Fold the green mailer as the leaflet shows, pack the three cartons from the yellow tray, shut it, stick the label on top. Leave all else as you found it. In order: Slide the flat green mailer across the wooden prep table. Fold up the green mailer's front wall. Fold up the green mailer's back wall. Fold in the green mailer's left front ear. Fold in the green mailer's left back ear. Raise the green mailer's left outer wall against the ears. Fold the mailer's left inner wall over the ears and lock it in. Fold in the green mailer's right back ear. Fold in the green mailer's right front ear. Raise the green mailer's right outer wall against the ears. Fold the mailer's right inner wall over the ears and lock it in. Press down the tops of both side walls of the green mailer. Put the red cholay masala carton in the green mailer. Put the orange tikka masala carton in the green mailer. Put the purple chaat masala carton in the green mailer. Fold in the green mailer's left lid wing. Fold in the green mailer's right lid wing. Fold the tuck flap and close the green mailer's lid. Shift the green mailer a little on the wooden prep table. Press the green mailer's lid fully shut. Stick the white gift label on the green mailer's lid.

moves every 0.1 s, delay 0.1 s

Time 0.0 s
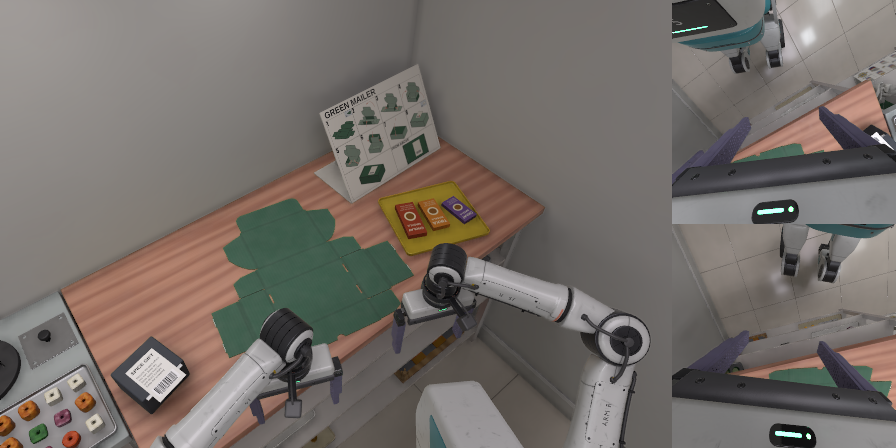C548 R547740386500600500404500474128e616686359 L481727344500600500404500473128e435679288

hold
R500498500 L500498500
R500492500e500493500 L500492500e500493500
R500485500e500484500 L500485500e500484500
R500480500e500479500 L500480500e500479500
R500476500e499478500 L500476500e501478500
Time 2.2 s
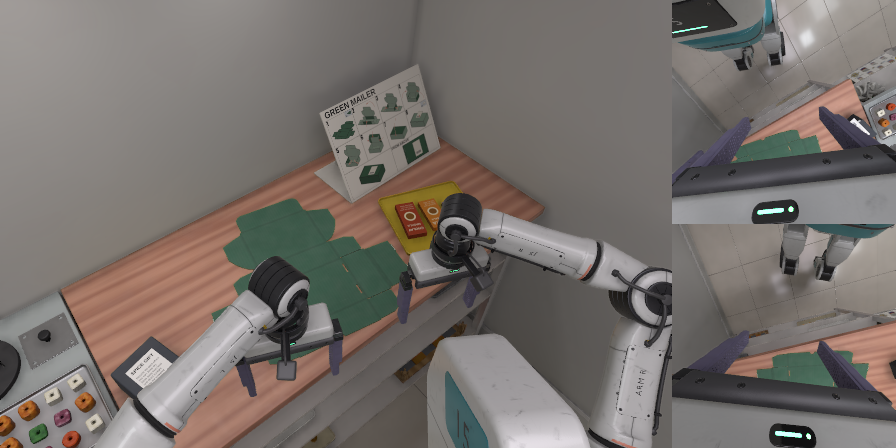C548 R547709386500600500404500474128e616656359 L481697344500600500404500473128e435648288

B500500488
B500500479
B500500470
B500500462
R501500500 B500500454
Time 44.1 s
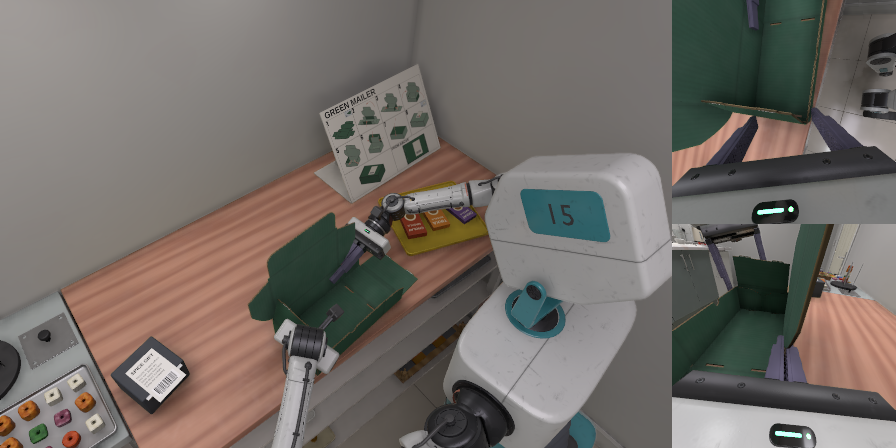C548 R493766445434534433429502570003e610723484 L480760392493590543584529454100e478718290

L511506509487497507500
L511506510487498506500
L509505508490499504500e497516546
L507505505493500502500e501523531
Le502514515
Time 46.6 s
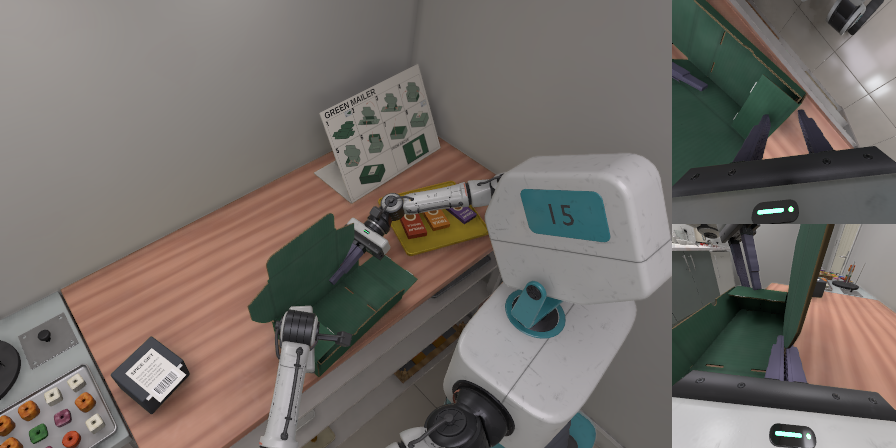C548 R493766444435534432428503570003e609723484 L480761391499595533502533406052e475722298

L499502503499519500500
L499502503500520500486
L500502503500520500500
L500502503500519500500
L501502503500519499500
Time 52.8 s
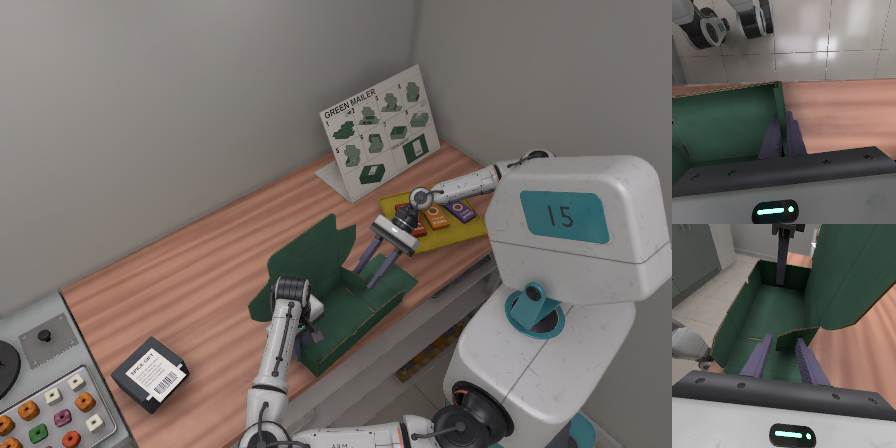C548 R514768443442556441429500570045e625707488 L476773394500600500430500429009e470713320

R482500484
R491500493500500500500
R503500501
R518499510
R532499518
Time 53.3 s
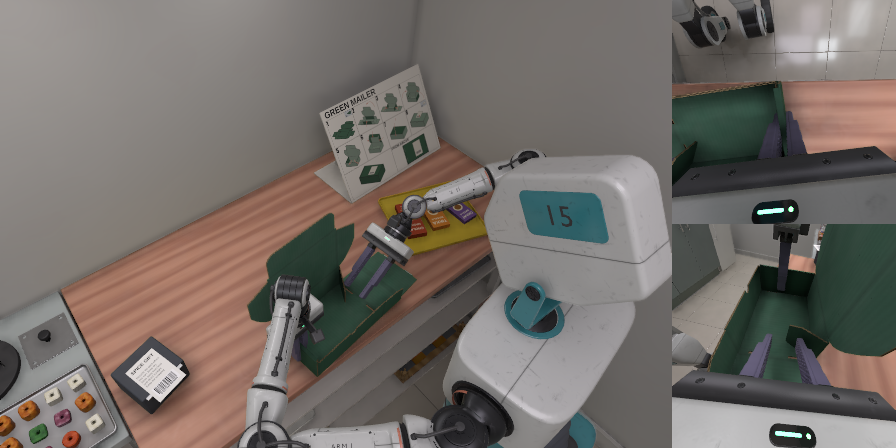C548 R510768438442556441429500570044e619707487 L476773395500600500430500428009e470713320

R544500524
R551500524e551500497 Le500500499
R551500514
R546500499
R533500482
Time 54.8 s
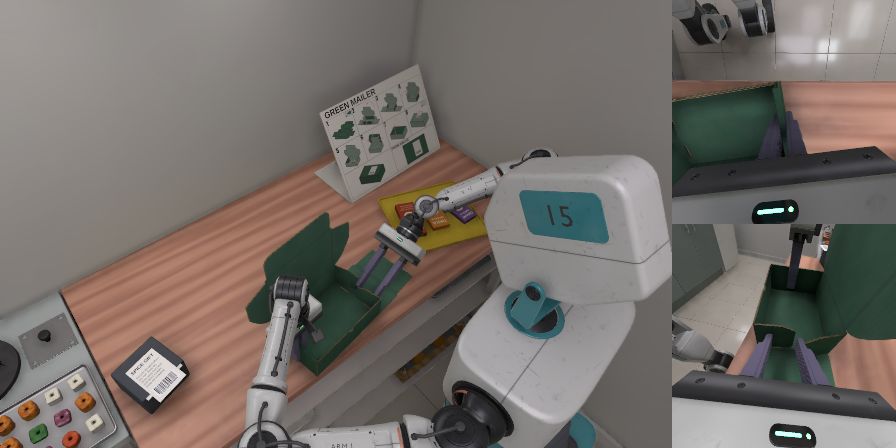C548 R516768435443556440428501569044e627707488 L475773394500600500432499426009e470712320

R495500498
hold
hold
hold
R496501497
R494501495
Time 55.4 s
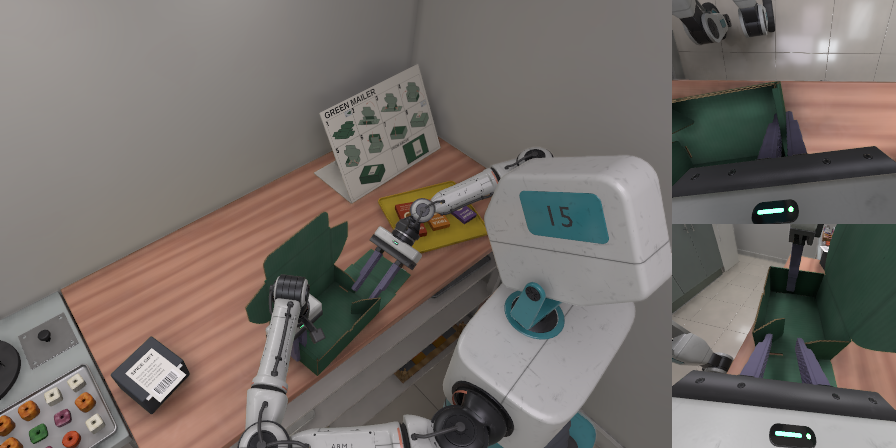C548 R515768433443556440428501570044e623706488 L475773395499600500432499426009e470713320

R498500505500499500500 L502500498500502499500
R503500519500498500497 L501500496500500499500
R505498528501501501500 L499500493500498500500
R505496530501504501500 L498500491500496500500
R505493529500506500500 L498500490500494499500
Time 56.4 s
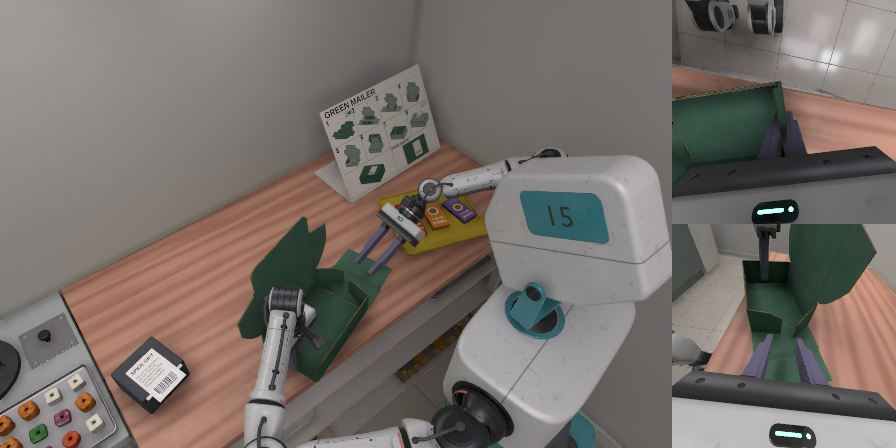C548 R516763454435555448438501579041e633706488 L473773388500600500448500414009e470713314

R484504505487509504500 L498500493501491500500
R481506499484509504500 L497500493501491500500
R480507496483508504500 L497500494500491500500
R480506497482509504500 L498500494500491499500
R482505497482510503500 L498500494501492499500
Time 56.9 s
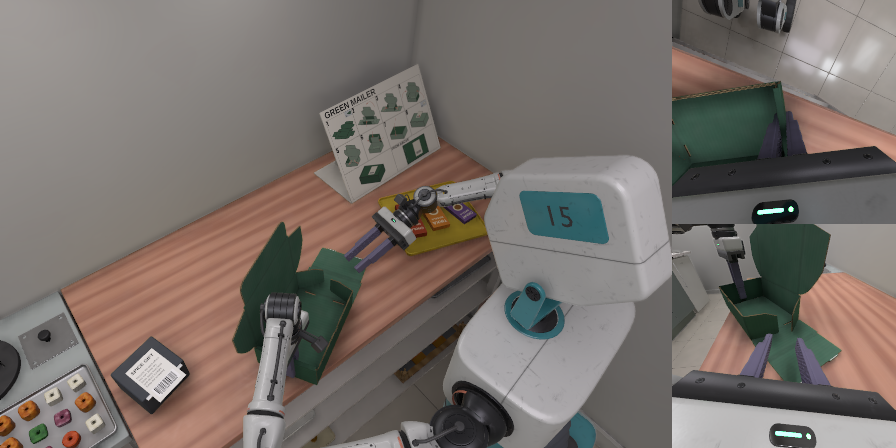C548 R507765457423538448452519585044e631718488 L472773384500600500465500406009e471713309

R485504497483510502500 L498500494502492500500
R489501495485511501500 L499499495502493500500
R492499495486513501500 L499499496503495499500
R496495495487514501500 L499499497505496499500
R500493494488515501500 L499499497506497499500
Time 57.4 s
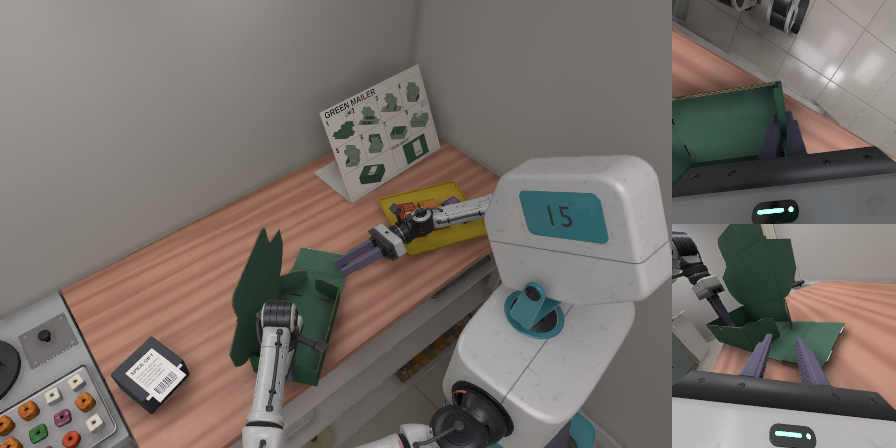C548 R499767455412520456469545584044e631732485 L471773381501600503478503402009e472713304

R504490493489517501500 L499500498507498498500
R507489492489517501500 L499500499508499498500
R509488493490518501500 L499500499509499499500
R509488493491518502500 L500499499509499498500
R510488494491518502500e511543470 L500499499509499498500
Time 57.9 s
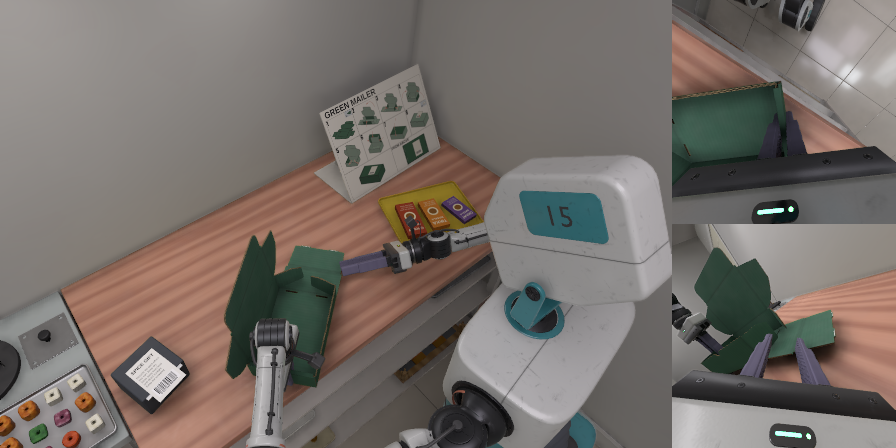C548 R502761451402512483494563578044e641745478 L470773380503599516481516403009e475713295

R509489495492518503500e506542467 L499500499508500499500
R507493497494514503500e502531472 L500500499506500499500
R505495499495509502500e500520480 L500499500504500499500
R503498499497504501500
L500500500
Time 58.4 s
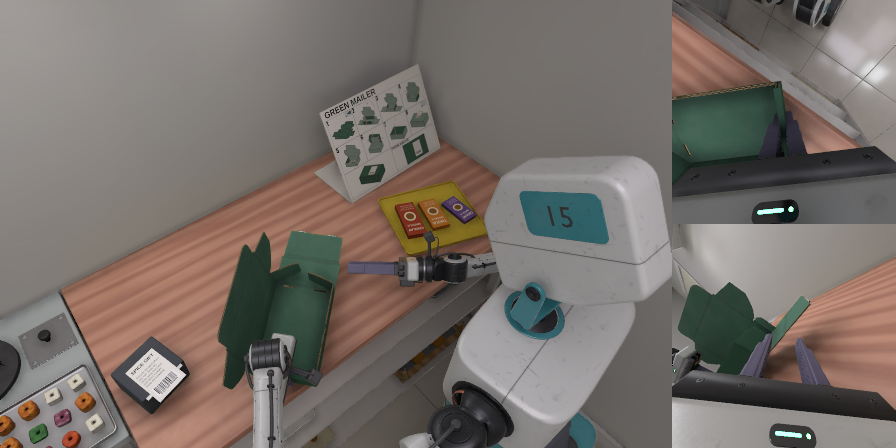C548 R506756448401508510512573568044e644763464 L470773379505596528483529406009e479713286

hold
hold
R491500501
R481500503
R468501505
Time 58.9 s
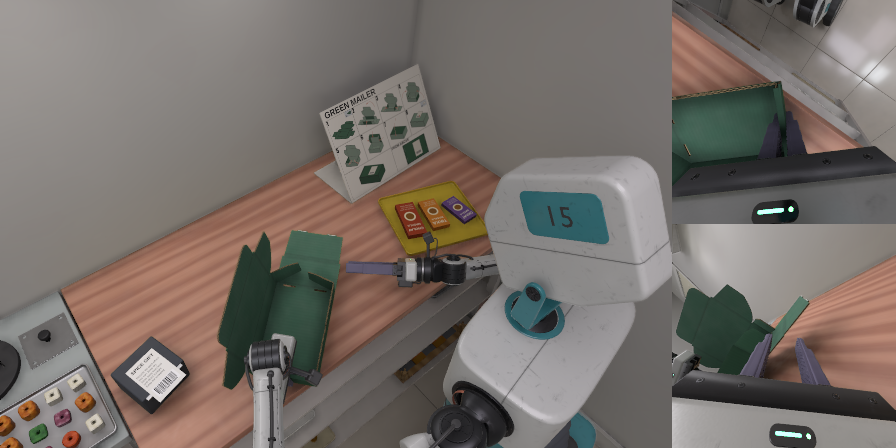C548 R504756449401507510512573567044e643764463 L470773379505596528483529406009e479713286

R458501507
R454501508
R454501507
R460502501502499499500
R469502495505498498500
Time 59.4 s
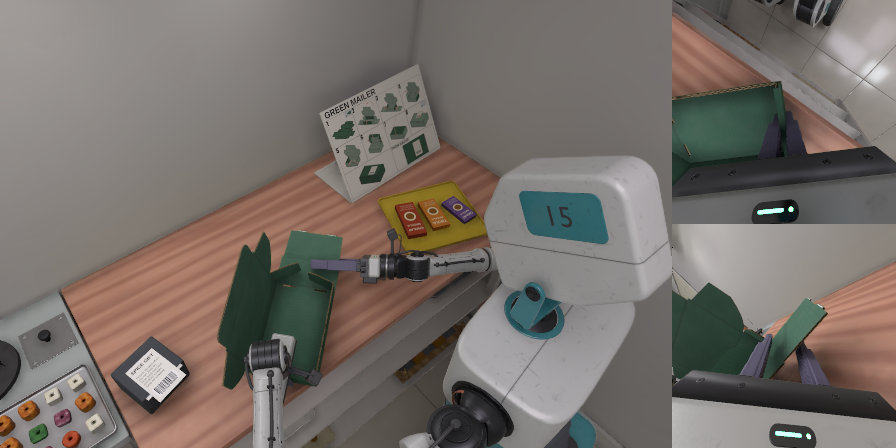C548 R480757452401507510512573567044e621765463 L470773379505596528483529406009e479713286

R481503486508496496500 L500499500501500500500
R491503480511495495500
R497499485515496494500
R498493492519497494500
R498490497522497494500
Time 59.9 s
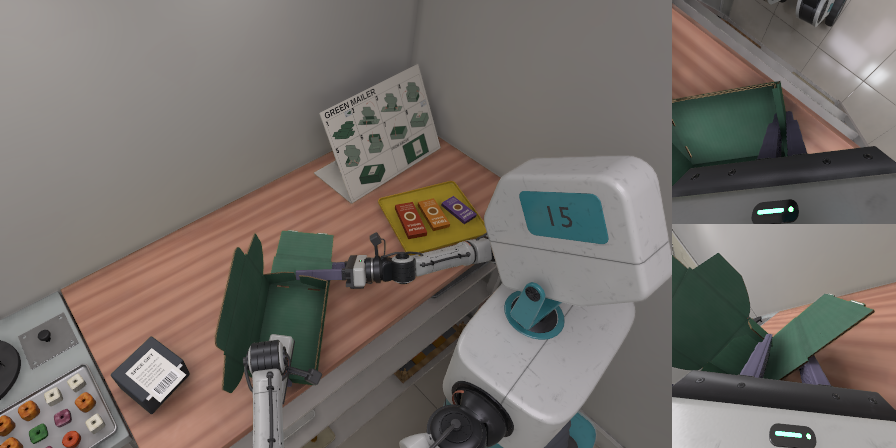C548 R473757445401513506512556582044e610758467 L470772379505596529486530405009e479713286

R499489499523497495500
R499489500523498495500
R499488499523499495500
R498487498523499496500
R498486497522499497500
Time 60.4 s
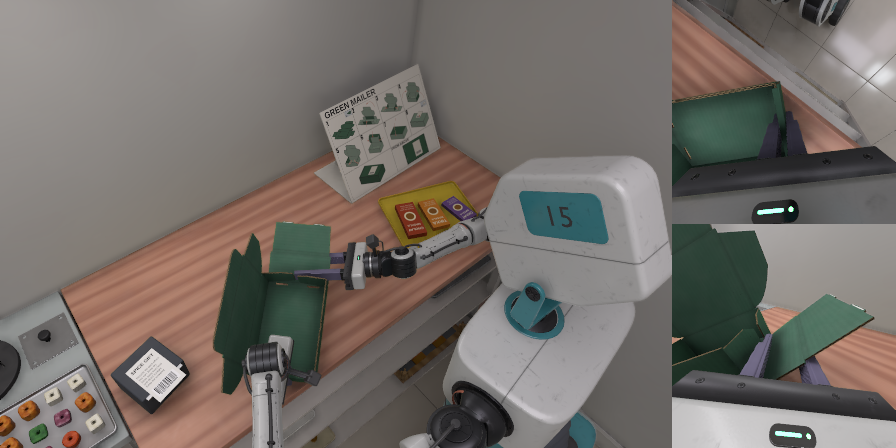C548 R473751444402519509512515598044e605744475 L470772380505595532486532406009e480712285

R498484496520500497500
R498482495516500498500
R498478493
R499477492500500501500
R499481490494501502500
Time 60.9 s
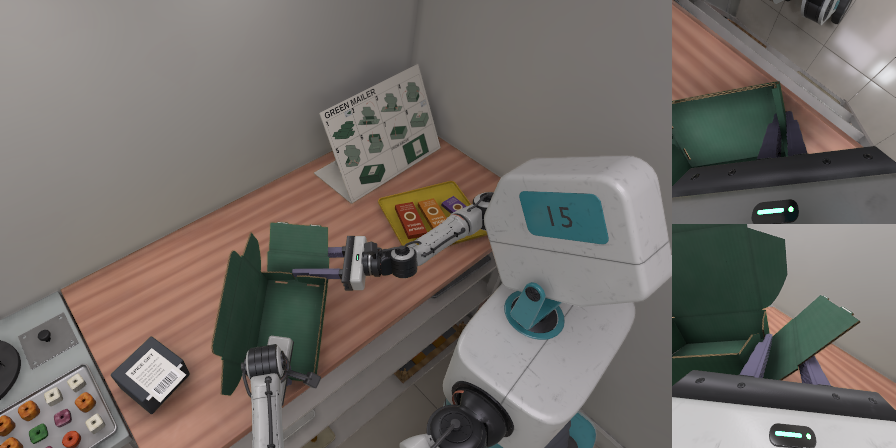C548 R472743442403520514512488599044e599734477 L470772380505594533486533407009e481712284

R498487487488502503500
R498494484485503503500
R498498483484503504500
R497503477485502505500
R498508481487503504500
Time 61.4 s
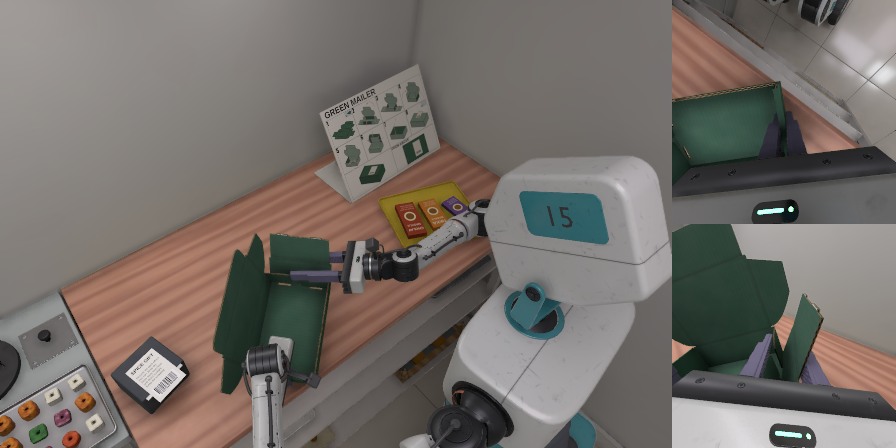C548 R472739434403518513515512598044e595737474 L470772379506595531484531406009e480712284

R499508485491503503500
R500505490494502502500
R501503498497500500500
R504501507499499498500
R509498517499499496500
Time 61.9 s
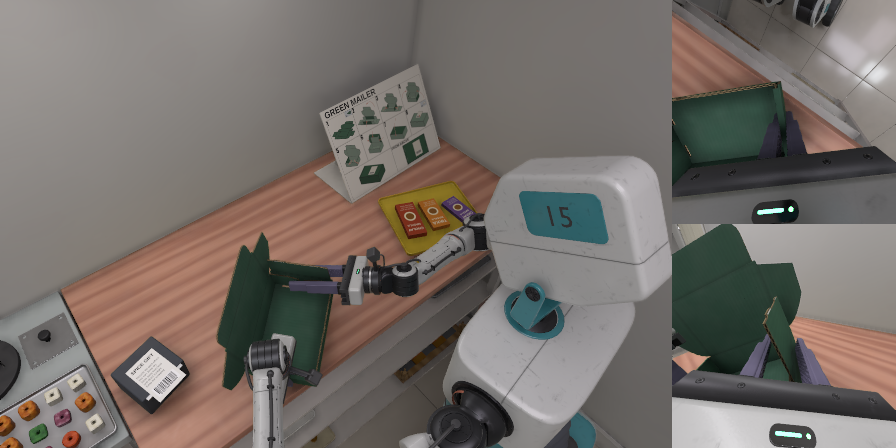C548 R472742430403517514518524595044e593745468 L470773379505596528483529406009e479713286

R516496522499499495492
R527495517499498495500
R538495508499498494500
R547495501498499494500e532491516
R551497498497499494500
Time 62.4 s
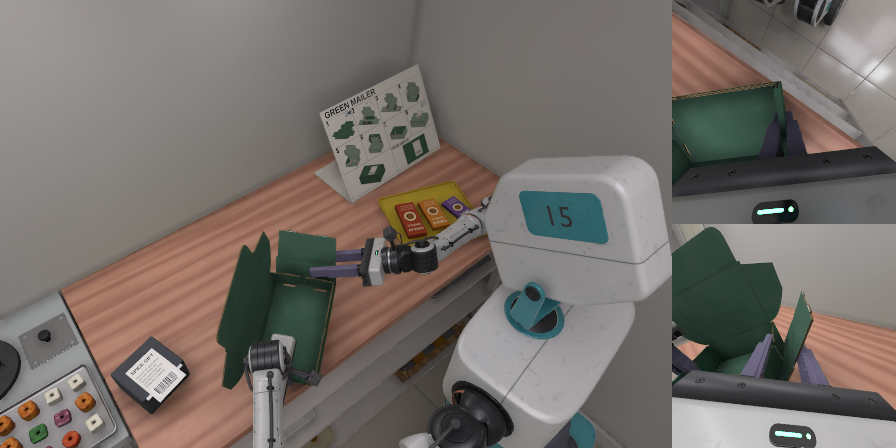C548 R484740437404526511518524595043e605737478 L470772379505595529482530406009e479713286

R543507504496499495500 L500500500
R531518513496499495500
R520530522496498495500
R512535527496498496500
R507529523
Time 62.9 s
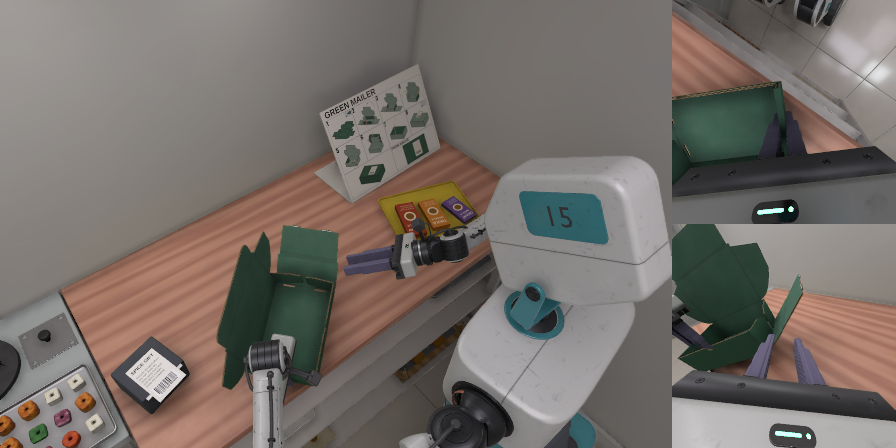C548 R505749444407537506517529594036e626735484 L470773379505596529483529406009e479713286

R504519515498500498500
R502509508499500499500
hold
hold
hold
R492500501500500499500
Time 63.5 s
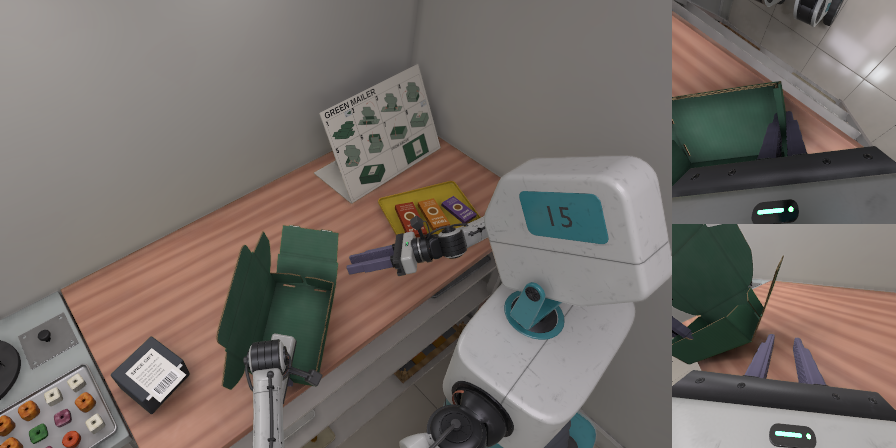C548 R506756450408538504517531593036e634735483 L470773379505596529483529406009e479713286

R482500503500500498500
R469501505500499497500
R459502506499499497500
R456501506499499497500
R460498504500498496500
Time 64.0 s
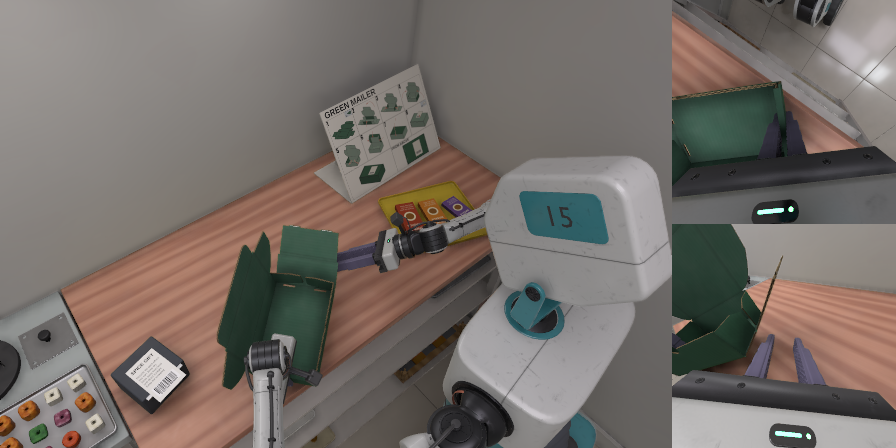C548 R493757452409542503518531593036e622733484 L470773379505596529483529406009e479713286

R473493497500498493500
R486487489500498491500
R494484484500497489500
R496485483500496488500
R497489483500496486500 L500500500498500501500
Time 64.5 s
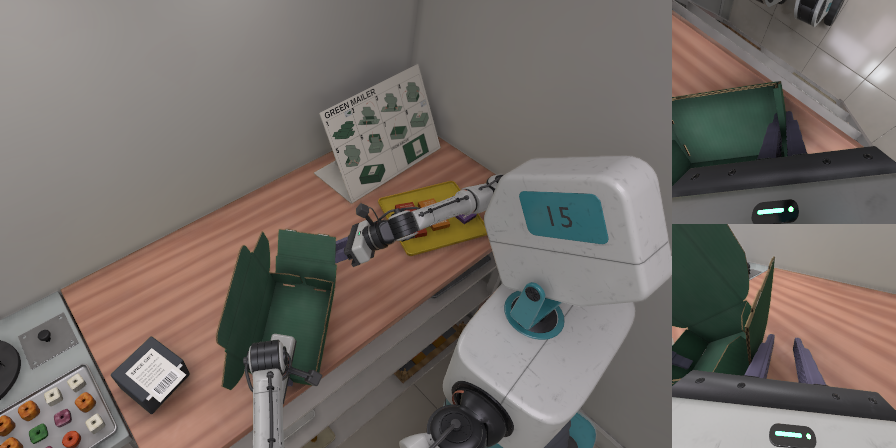C548 R480752449416555499518529594036e604722482 L470772379505595529483530406009e479713286

R498493484499496484500 L500500500497500501500
R500495488497496485500 L500501500495500501500
R501495492497496487500 L500501500493500501500
R502492497498497489500 L500501501492500501500
R503490501498497490500 L500501501492500502500
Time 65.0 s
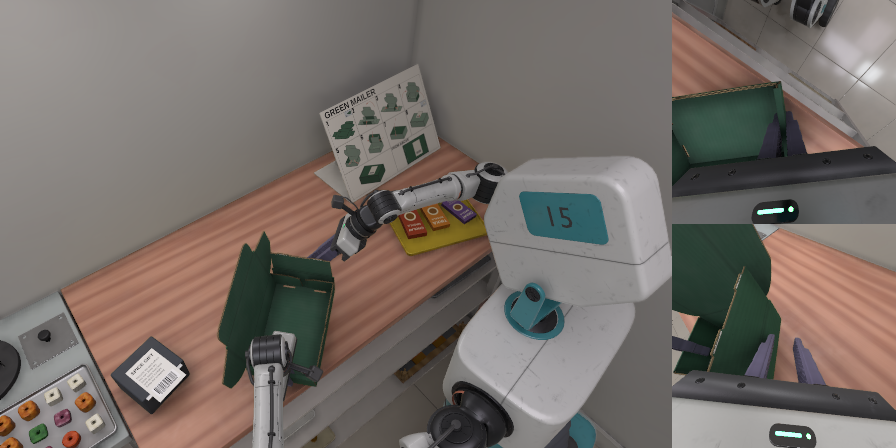C548 R480748442435575492518526595036e592709478 L470772379504597524482525405009e478713289

R503491502498497491500 L500501501492500502500
R502495501497498493500 L500500501492500502500
R501505497495498496500 L500500501493500501500
R499513492492498498500 L501501501493500501500
R498520490490499497500 L500500502493500502500
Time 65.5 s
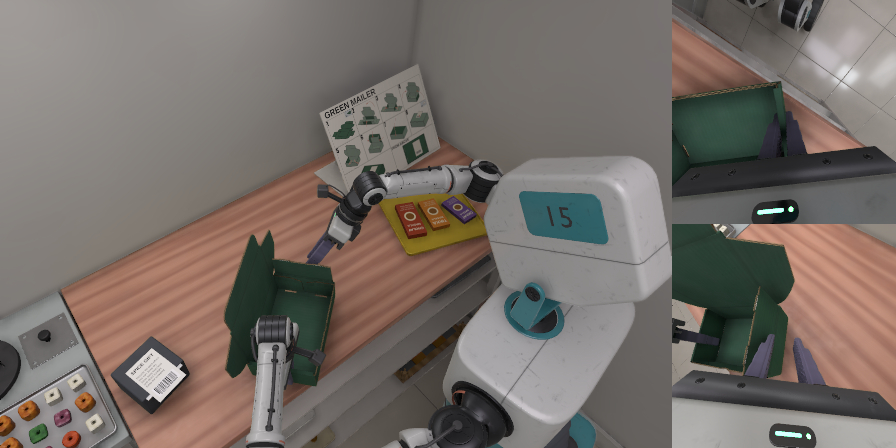C548 R481746442447584485517528594036e586705475 L470773380502599511482511402009e474714298

R498521490490498496500 L500499502493499502500
R498521488492497496500 L501500503495500501500
R499520487495497496500 L500500503497500501500
R500518488501498495500
R500518491507498493500
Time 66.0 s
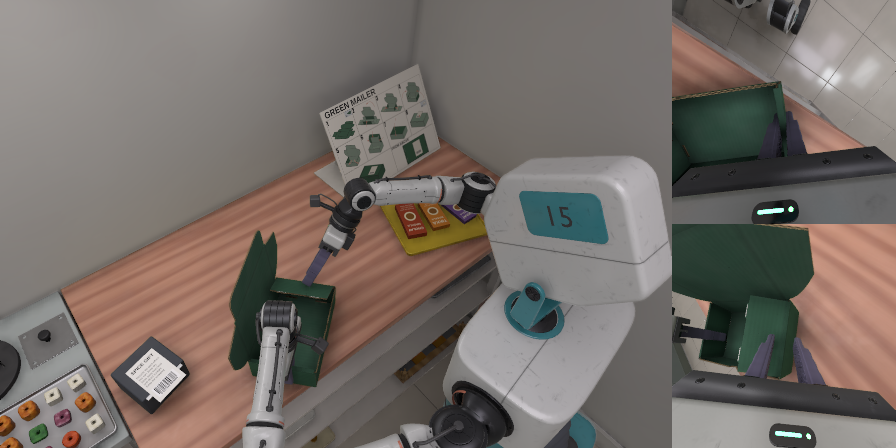C548 R480756438454584472517540590035e583713472 L470773380500600500482500402009e472714306

R501519494512498492500
R501520498516499492500
R501519501517499492500
R502521503518500492500
R502521505518500493500e482491480 L500500501
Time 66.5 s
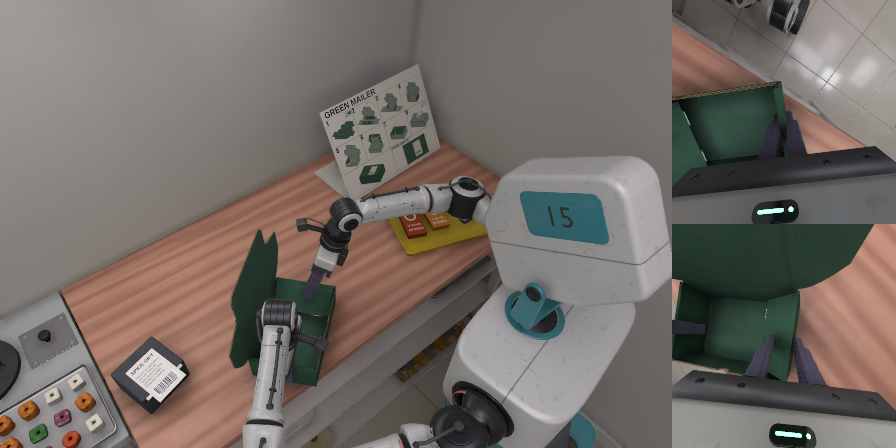C548 R480765434467594489517518597036e574709464 L471773381500600500482500402009e472714306

R501519505518500494500e483491479
R500513504514501495500
R500508503509501497500
R501504502505500499500
R500502501
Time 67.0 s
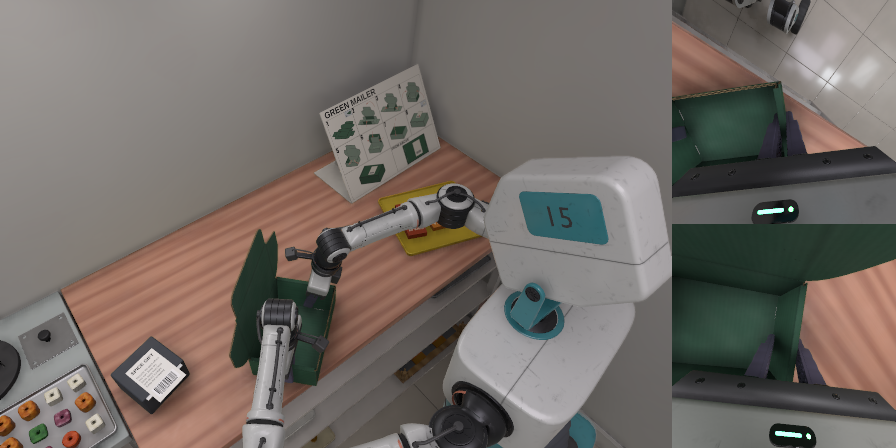C548 R481773436477596515518489598036e566706454 L471773381500600500482500402009e472714306

hold
hold
R500502502500500500490
R500501502500500500490
R501501504501500499490
R501501506
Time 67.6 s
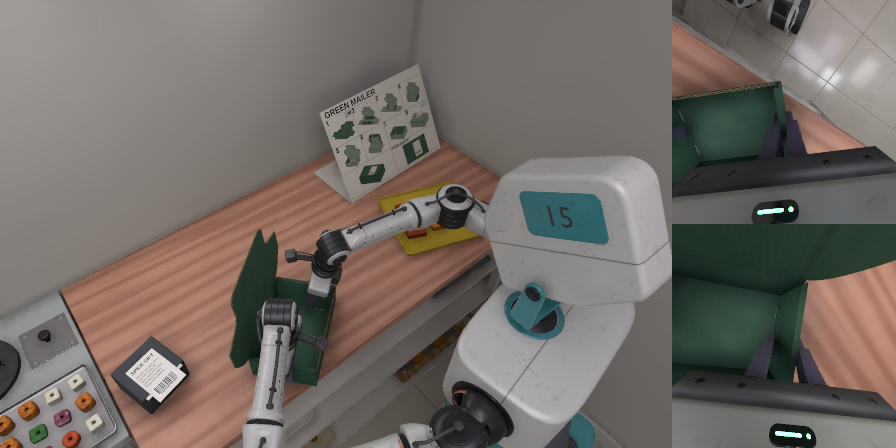C548 R481773436477596515518489598037e566705454 L471773381500600500482500402009e472714306

R501501507
R502502507503500500490
R502501507503500500490
R501502506504501499490
R501502506507501498490
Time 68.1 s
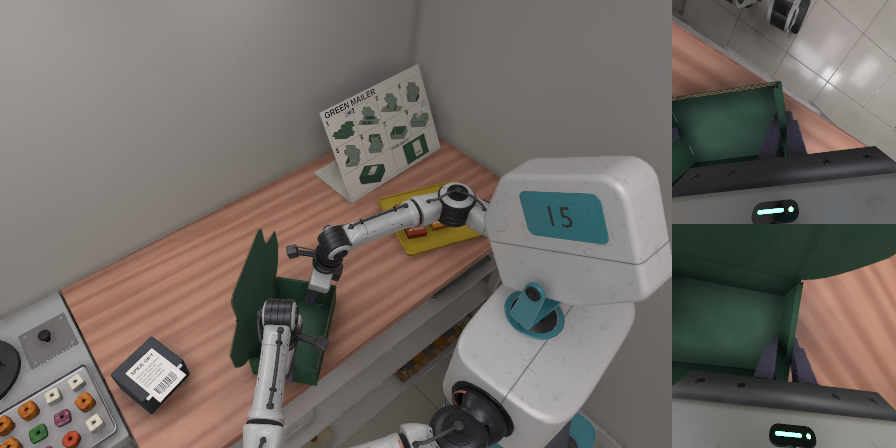C548 R481773438476596513518491598017e567706456 L471773381500600500482500402009e472714306

R501502504510500498493
R501503504512500498493
R502505505513500497493
R508505507509502498492 L502499504500502500500
R517504510506506499491 L504499509500505500500
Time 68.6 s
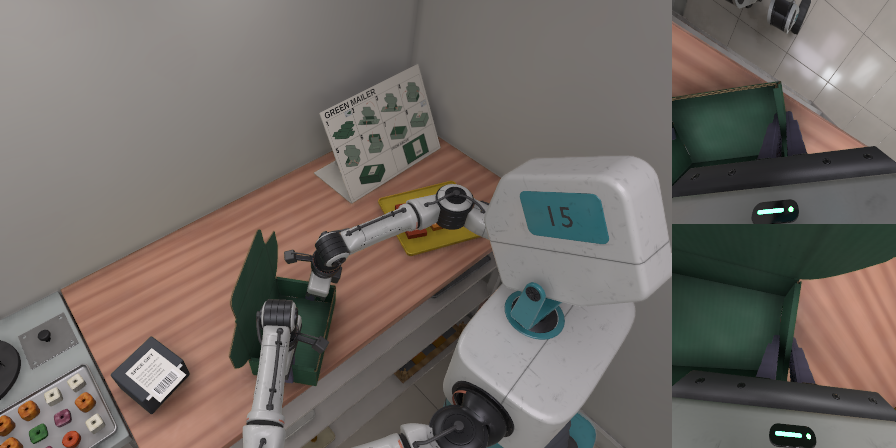C548 R481772439478595522518482597017e565704453 L471773381500600501481501402009e472714306

R529504515506511499491 L507499517500510500500
R539503518506515498492 L510499523500514500500e496496523
R544503519506516498500e516492518 L512499528500516500500e497498530
R545503518506517497500 L512499530500516500500e498501531
R545503516506517497500 L513499530500517500500e499499530
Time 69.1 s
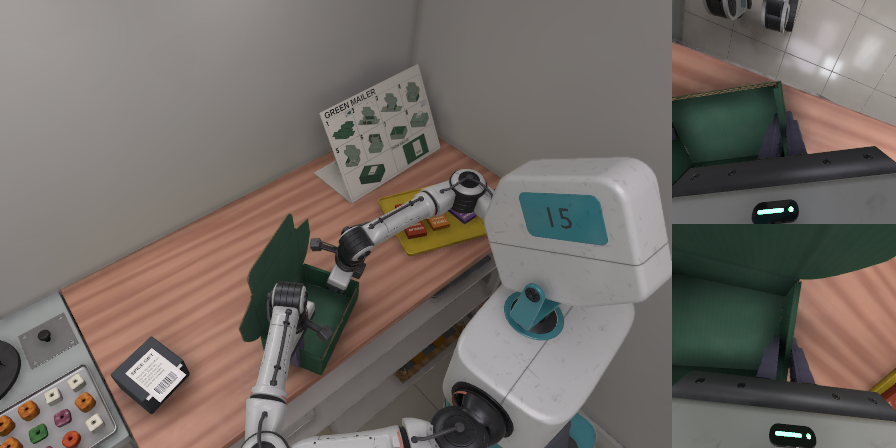C548 R500772446483595525541483590017e575703464 L475773393500600500458500409009e470714316

R545503515506517497500 L513499531500517499500
R543503515506517496500 L513499532501516499500
R540503513506516496500 L513499530500515499500
R532503510505512495500 L511499524500512500500
R521503507505508495500 L507499516500507500500
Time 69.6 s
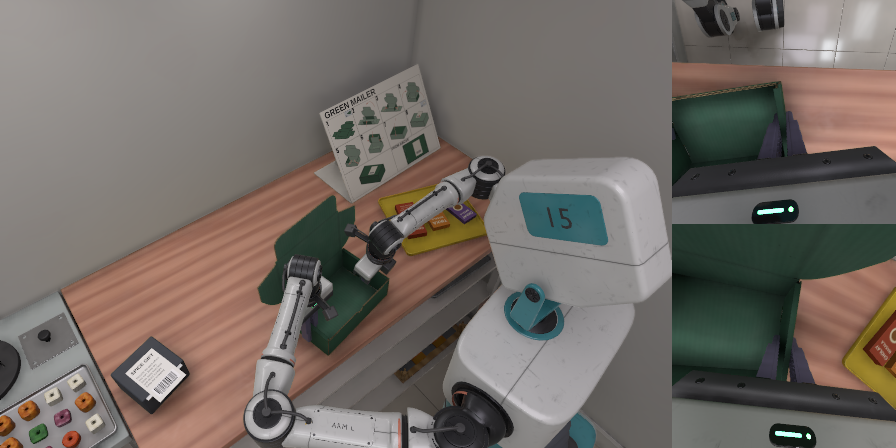C548 R521772453492595529566483573017e588702475 L482773409500600500433500426009e471714334

R512503504505504495500 L503499507
R506503502505502495500 L501499502500501499500
hold
hold
R503504502505500495517 L500499500500500500525
hold
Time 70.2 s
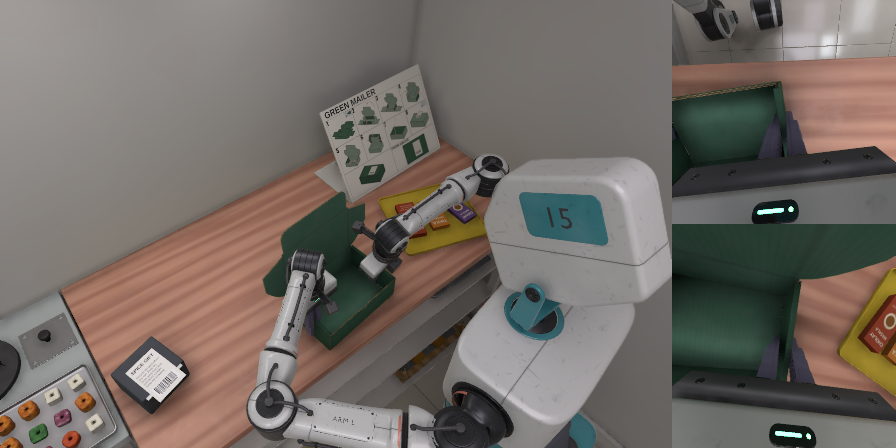C548 R525772453493595530570483569017e590702477 L483773412500600500429500430009e471714338

hold
hold
R500498500502500499500
R499495500499500501500 L499496500
R498489501496500504500 L498489501
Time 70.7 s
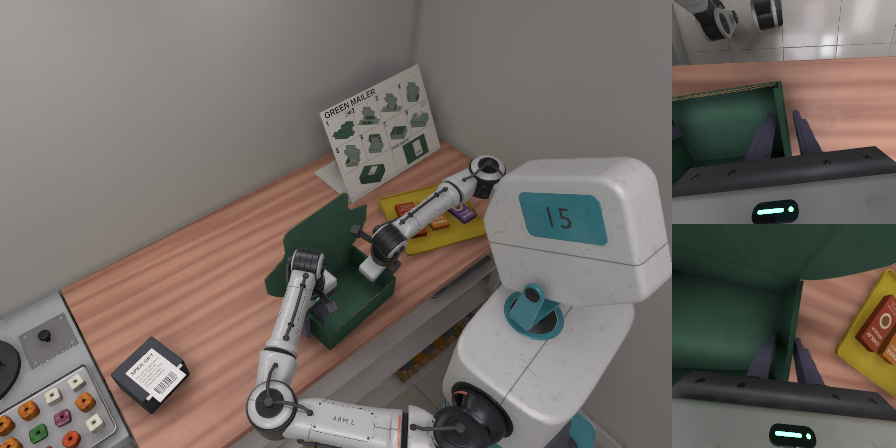C548 R525773454497594533569478569034e588702475 L483773412500600501429500430034e471714338

R496481500492500508500 L498480503
R494475499490500510500 L498472504
R495470500492500508500e520489509 L499469503
R496469499495500505500 L500470502
R494476495 L506479506
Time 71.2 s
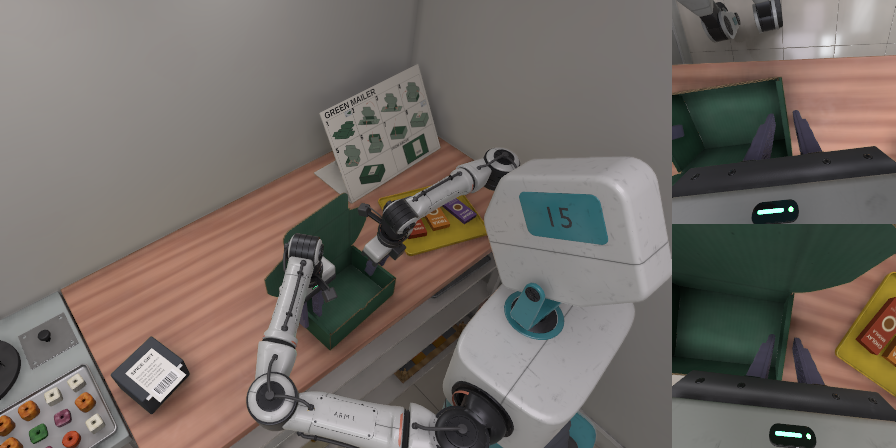C548 R523762454484597520571497571034e597699480 L482761414500600500429500430034e472708340

R491486492499500501500 L510492510
R491498492 L508503509
R492507493 L505511505
R495512496 L502513502
R499513499 L501512501
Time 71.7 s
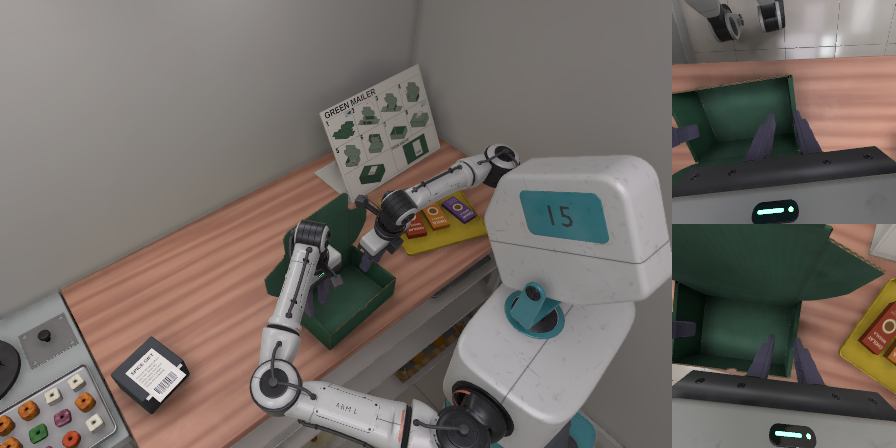C548 R519756450482597518571500571034e594696478 L486757417500600500429500430034e473706345

R501511500 L500511500
R501513500 L500514500
R501515500 L500516500
R501515500 L500517500
R501515500
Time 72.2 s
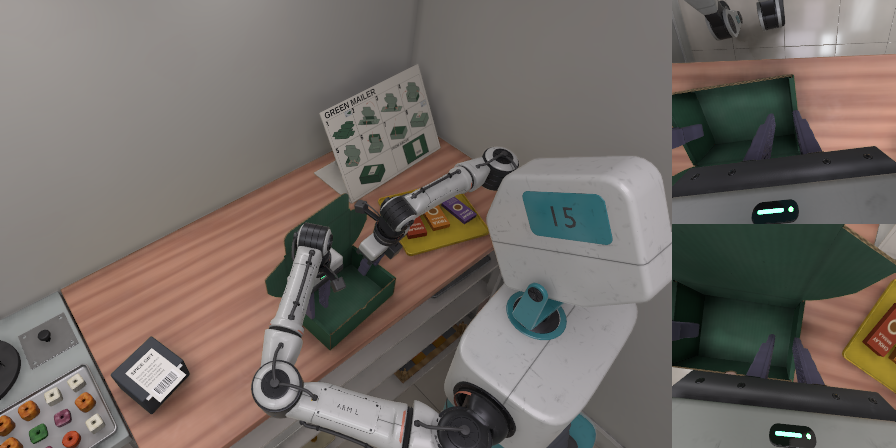C548 R519758450481596520571500571034e594698478 L486759417499600501429500430034e473707345

hold
R501515500
hold
L499516499
R501511501 L499512499
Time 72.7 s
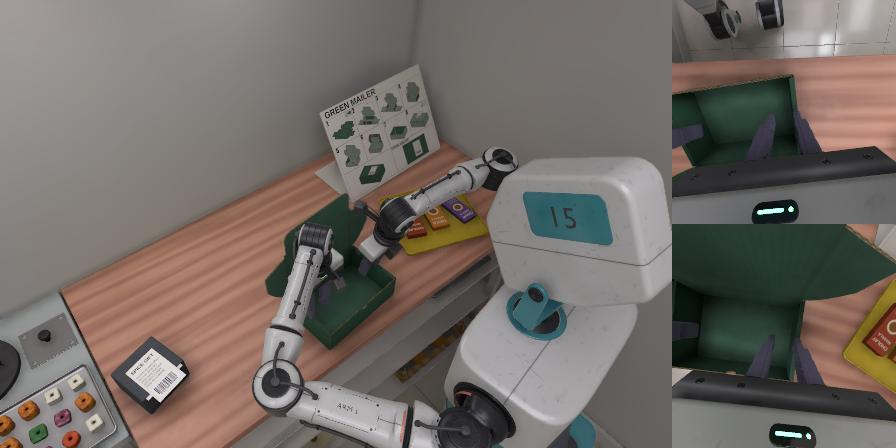C548 R519759450481596520571499571034e593698478 L486759417498600500429499430034e473707346

R502506501 L498507499
R503496502 L498498498
R505487504499501500540 L496488497501501499500
R507481507499505501540 L494482495502505499500
R510482508497511502540 L492482494504509499500e497491487
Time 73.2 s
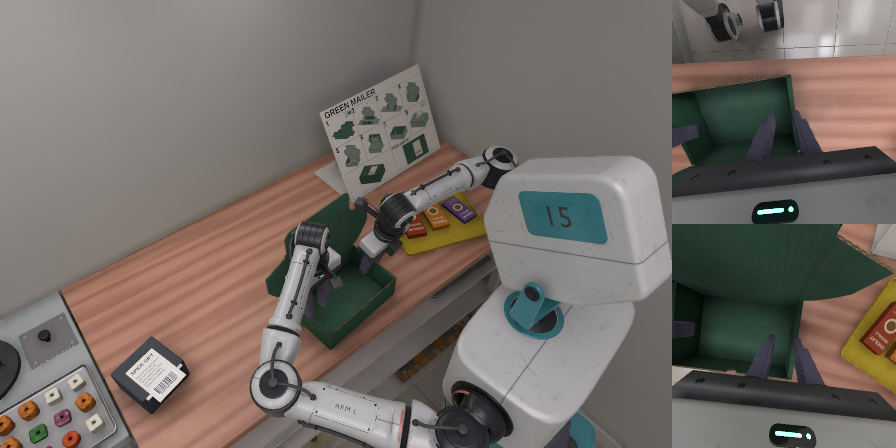C548 R520756451482597519571500570034e595697479 L485757417499600500429500430034e473707345

R514488512496519503540e517493506 L487488494507514500500e494495478
R518492515495526504540e521492508 L485493493509518500500
R520494515494530505528 L485494493509520500500
R521497516494531505500 L485496492509521500500
R519498517494531505500 L484495492509522500500
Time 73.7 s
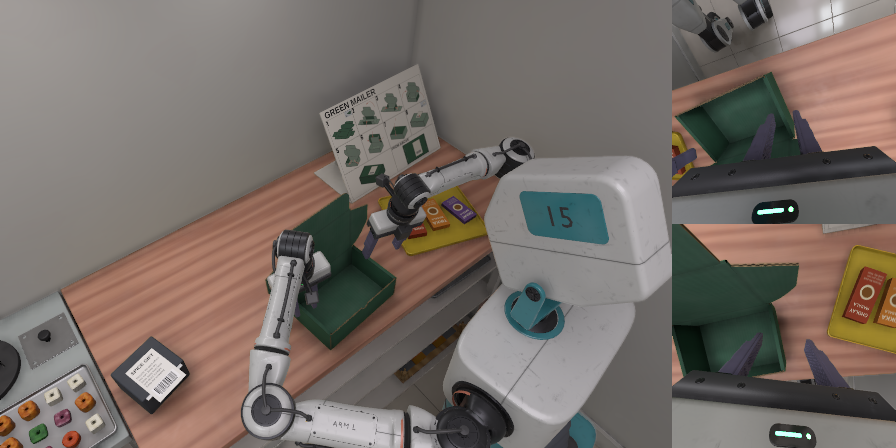C548 R528749458482597518593510537078e605694482 L478750413502599513412508453034e470705333

R517498517495531505500 L485494492509521500500
R514499518495531505500 L485495492509521499500
R511501518495532504500 L485495492509521500500
R509502518496532504500 L485495493510521500500
R508502518496531505500e512500502 L485494494510521500503
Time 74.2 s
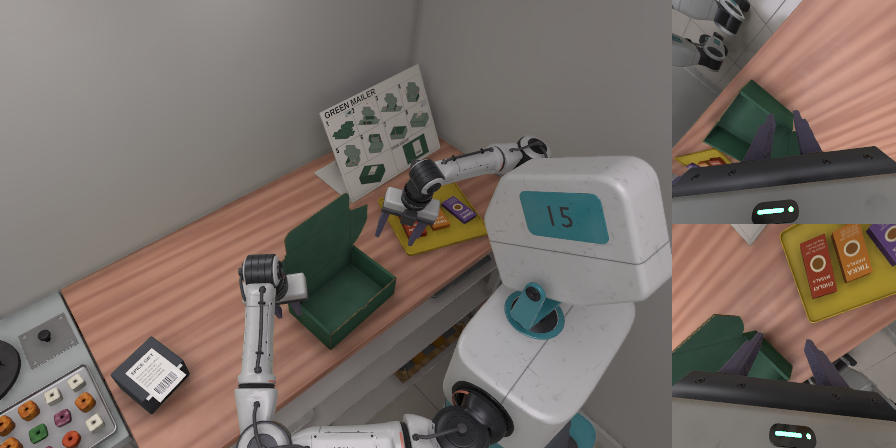C548 R537748468484597518595520476078e615696486 L470747408511595528401513495034e470709319

R508502518496531505500e512500502 L485493499509521500500
R508502518496531504500e508500501 L484492504509522500500
R508503518496531504500 L483493507509522500500
R508502518496532505500 L483493509509521500500
R508501518496532505500 L483492509509521500500
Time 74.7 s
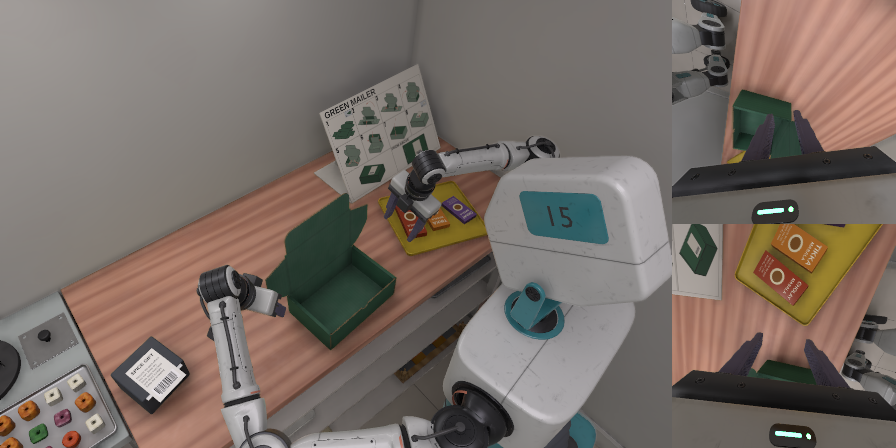C548 R541749478486597519562524425078e621696487 L461743408525589538408510537037e470711318

R508502518496531505500 L484492509509521500500
R508502518496531505500 L487494510508519500500
R508502518496531505500 L494495513507515500500
R508502517497531504500e506498500 L506500517504508500500
R508503516497532504500 L516505519501503501500
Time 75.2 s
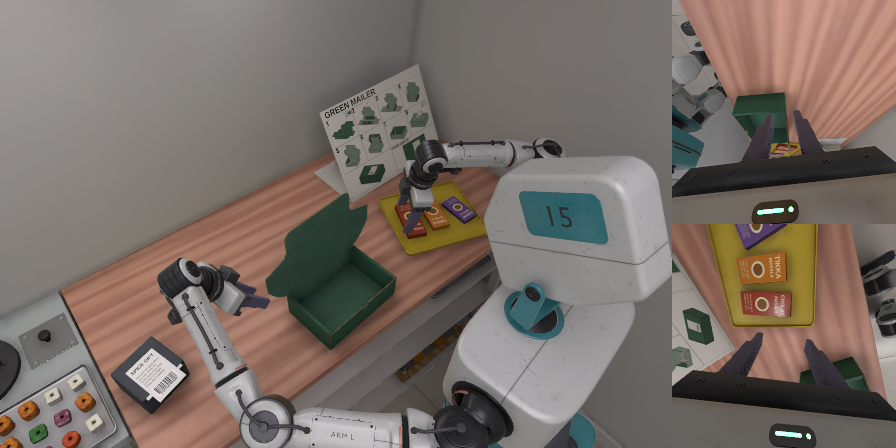C548 R545750488488598519504519402078e626699488 L454739414541582539428503569037e470709332

R507502516497532505500 L516506516
R507503516497531504500 L512504511e500500500
R507503516497531504500 L506501505
R507503515498532504500
R507503515498532504500 L500500500
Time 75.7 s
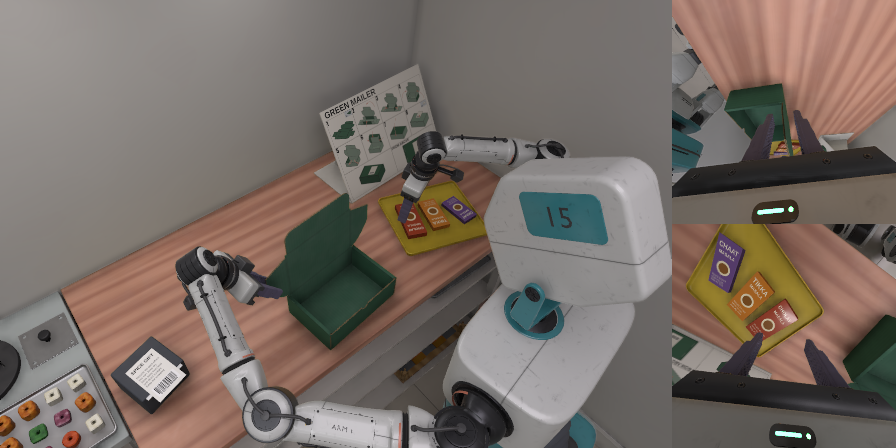C548 R549752496492598519451512414078e629699488 L460741421542582539430502571037e471710335

R507503515497531504500e504499500
R507503515497531505500
R507502514498530504500
R506503511498523503500
R503502507499515502500 L499500500500500500463
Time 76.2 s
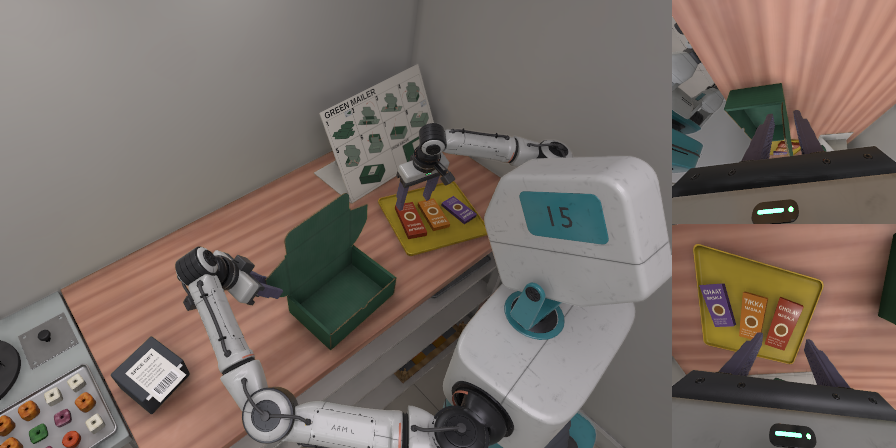C548 R554753505496598517407502463078e630700488 L460741421542582539430502571037e471710335

R501500503500507501500 L500500500
hold
R500500500
hold
hold
